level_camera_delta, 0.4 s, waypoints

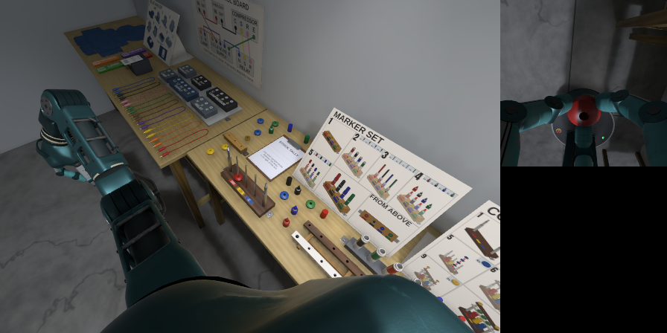R -459 516 368, 0 100 0, 96 0 28, 28, tips 0 -21 152, 20 11 152, -20 11 152. Base. Head -35 52. Camera 1506, 0 79 62, 100 0 0

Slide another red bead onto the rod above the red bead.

R500500501500501500486t500508497i489493495m511493495 B427500500 E500500
